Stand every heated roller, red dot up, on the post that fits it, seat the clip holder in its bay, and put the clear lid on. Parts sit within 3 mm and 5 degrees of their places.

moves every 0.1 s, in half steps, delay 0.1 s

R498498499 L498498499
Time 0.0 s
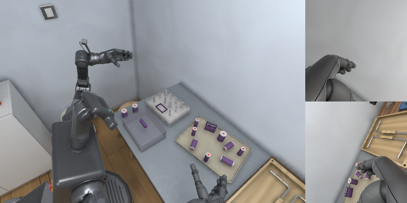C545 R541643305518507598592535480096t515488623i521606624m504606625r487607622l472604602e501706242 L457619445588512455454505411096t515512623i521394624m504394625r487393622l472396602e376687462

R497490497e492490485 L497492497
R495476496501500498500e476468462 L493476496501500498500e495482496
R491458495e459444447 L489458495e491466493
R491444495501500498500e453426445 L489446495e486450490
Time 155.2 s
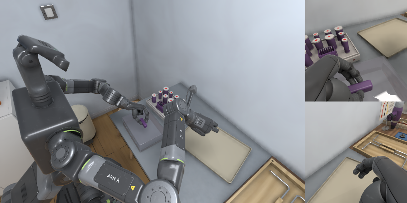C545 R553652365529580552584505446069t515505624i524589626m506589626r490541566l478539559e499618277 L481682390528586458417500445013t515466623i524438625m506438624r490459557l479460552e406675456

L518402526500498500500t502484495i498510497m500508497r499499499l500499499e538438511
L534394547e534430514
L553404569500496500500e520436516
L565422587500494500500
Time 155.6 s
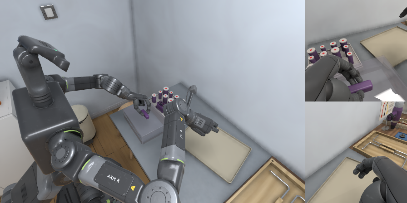C545 R553652365529580552584505446069t515505624i524589626m506589626r490541566l478539559e499618277 L485665395528587459417500444013t515466623i523439625m506438624r490458556l478458551e413664458

L574444598501494498500
L579462604501494498500
L580480606501494498500
L582490607501494498500
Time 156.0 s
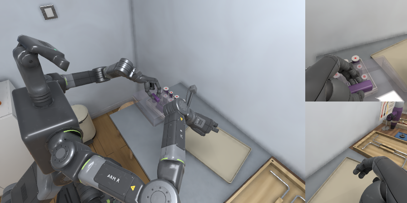C545 R553651365529580552584505446069t515505624i524589626m506589626r490541566l478539559e499618277 L499653413529587460419500441013t515466623i523439625m506438624r490458556l478458551e414655461

L572502596501494498500e508478502
L560508580502494499500
L540520555
L521528529
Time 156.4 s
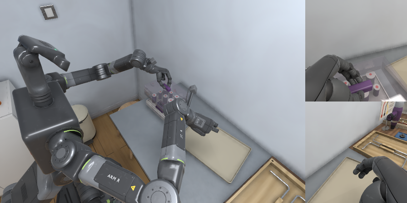C545 R553652365529580552584505446069t515505624i524589626m506589626r490541566l478539559e499618277 L515654433531587461421500438013t515466623i523439625m506438624r490458556l478458551e415651462

L505540510501498498500
L499548504
L498550501
L498544501
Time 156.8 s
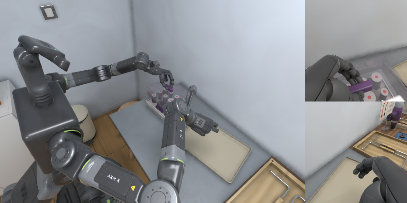C545 R553651365529580552584505446069t515505624i524589626m506589626r490541566l478539559e498618277 L518661437531587462422501437013t515466623i523439625m506438624r490458556l478458551e415654461

L498528499
hold
L496500499
hold
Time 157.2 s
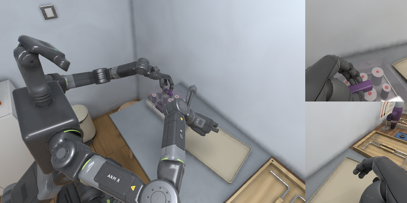C545 R553651365529580552584505446069t515505624i524589626m506589626r490541566l478539559e499618277 L518668437532587462422501437013t515466623i523439625m506438624r490458556l478458551e413658461

hold
hold
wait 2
L496494501
hold
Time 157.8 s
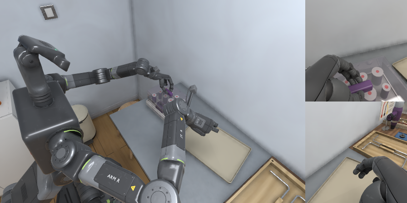C545 R553651365529580552584505446069t515505624i524589626m506589626r490541566l478539559e499618277 L518668437532587462422501437013t515466623i523439625m506438624r490458556l478458551e413658461

hold
L498496501
hold
L498498501
L498502499499500502500
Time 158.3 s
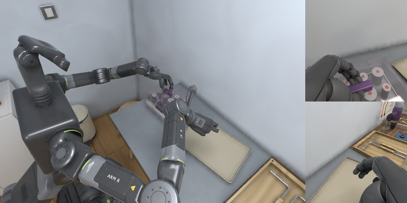C545 R553651365529580552584505446069t515505624i524589626m506589626r490541566l478539559e499618277 L518668437532587462422501437013t515466623i523439625m506438624r490458556l478458551e413658461

L498506499499500504500
L500506500498500506500
L499506502498500506500
L499508502
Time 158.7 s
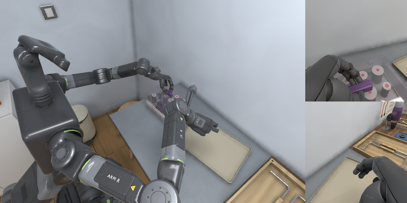C545 R553651365529580552584505446069t515505624i524589626m506589626r490541566l478539559e499618277 L518669437529587461422498437013t515466623i523439625m506438624r490458556l478458551e414658461

L498508501
L496508501
L498506501
L502504501
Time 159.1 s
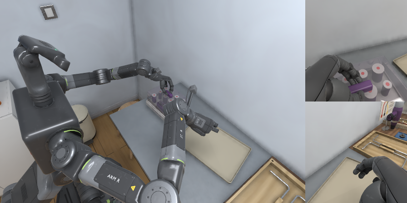C545 R553651365529580552584505446069t515505624i524589626m506589626r490541566l478539559e499618277 L518672437528588461422497437013t515466623i523439625m506438624r490458556l478458551e414659460

L506500500
L502498499501498498500
L496500499501498496500
L490502499500500494500
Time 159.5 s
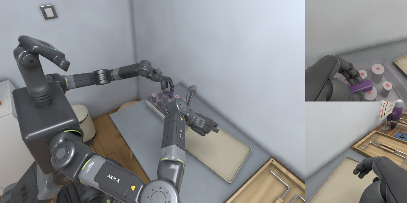C545 R553652365529580552584505446069t515505624i524589626m506589626r490541566l478539559e499618277 L519672437529588461423498437013t515466623i523439625m506438624r490458556l478458551e414659459

L489504501500500494500
L491504502
L496502501
L496502501t503484495i499509497m499508496r500499500
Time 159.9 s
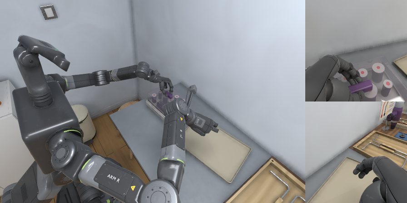C545 R553651365529580552584505446069t515505624i524589626m506589626r490541566l478539559e499618277 L518674437532587461423500437013t515466623i523439625m506438624r490458556l478458551e412662460

L496504499
hold
L496500501
hold
hold
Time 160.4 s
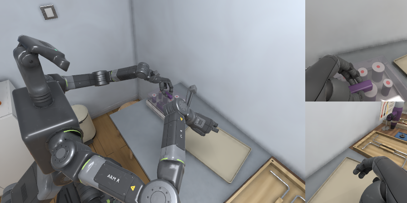C545 R553651365529580552584505446069t515505624i524589626m506589626r490541566l478539559e499618277 L518675437532587461423500437013t515467624i523439625m505438624r490457556l478458551e412662460

Lt501492498i500504499m500504499
Lt499500500i499500500m500501500
Lt500501500i500499500m500499500
Lt500501500i500498500m500498500
Lt500502500i500498500m500498500
Li500498500m500498500
Lt500502500
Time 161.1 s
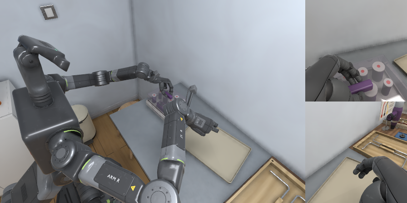C545 R553652365529580552584505446069t515505624i524589626m506589626r490541566l478539559e499618277 L518675437532587461423500437019t515469624i523436625m506436625r490457556l478458551e412662460

Lt500502500i500499500r500501502l500501501
Lt500503500i500499500m500499500r500502506l501502505
Li500499500r500501504l500501504
Lr500503504l501502504
L498498499i500499500m501499500r500502504l501502503
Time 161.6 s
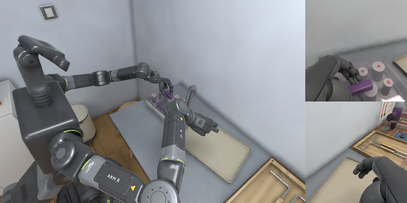C545 R553651365529580552584505446069t515505624i524589626m506589626r490541566l478539559e499618277 L518675437532587461423500437023t515472624i523434625m506434624r490459561l478460555e412662460

Lm501499500l501501503
Lm501499500
Lm500500501r500500502l500500502
L498490501m500500501r500499501
L498476501r500499501l500500501
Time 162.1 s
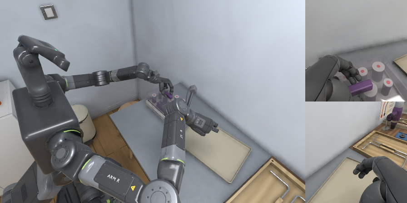C545 R553651365529580552584505446069t515505624i524589626m506589626r490541566l478539559e499618277 L518675437532587461423500437024t515473624i523434625m507433625r490461565l479461558e412662460

L489462501499496496500r500499501e497482510
L474452503496490493500
L447444510493478488500t500507501i501494501m500494500
L420434517489464480500t500512501i500488501m500488500
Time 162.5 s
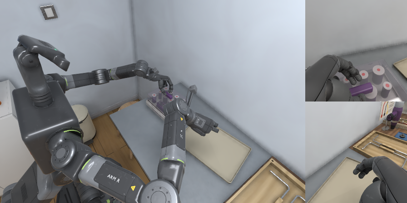C545 R553651365529580553584505446069t515505624i524589626m506589626r490541566l478539559e498618277 L516669437535585462425501434024t515473624i523433625m506433626r490460566l478461559e411660462

L398426521484452475500t500517500i500484500m500484500
L386424521482446470500m500488500
L386430519482446470500
L393440519483448472500i500497500
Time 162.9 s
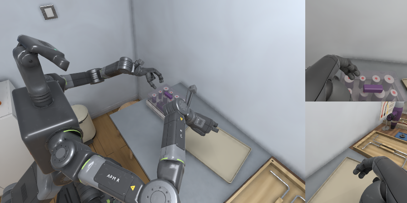C545 R553651365529580552584505446069t515505624i524589626m506589626r490541566l478539559e498618277 L499655441559574468448504415055t515488624i523418626m507418626r490460566l478461559e400664468

L415456515486458477500
L438476512490470485500
R498498501 L465490507494482492500e493504502
L482498503e497498503
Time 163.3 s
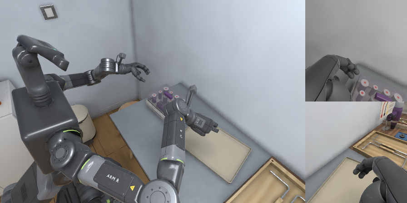C545 R553651365529580552584505446069t515505624i524589626m506589626r490541566l478539559e498618277 L482645444577560482475502403060t515491624i523416626m507416626r490460566l478461559e394668469

hold
L498498501500500500500
hold
hold
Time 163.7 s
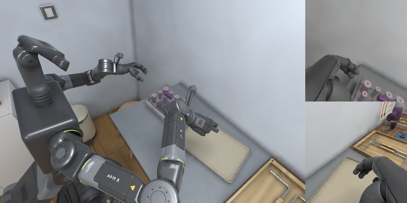C545 R553652365529580552584505446069t515505624i524589626m506589626r490541566l478539559e499618277 L481645445579560484479501402060t515491624i523416626m507416626r490460566l478461559e394668470

hold
hold
hold
hold
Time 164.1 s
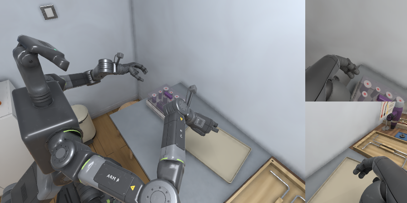C545 R553652365529580552584505446069t515505624i524589626m506589626r490541566l478539559e499618277 L481645445579559484479501402060t515491624i523416626m507416626r490460566l478461559e394668470

hold
hold
hold
hold
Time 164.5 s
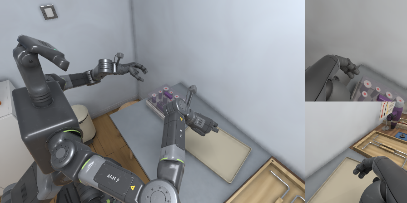C545 R553652365529580552584505446069t515505624i524589626m506589626r490541566l478539559e499618277 L481645445579560484479501402060t515491624i523416626m507416626r490460566l478461559e394668470

done
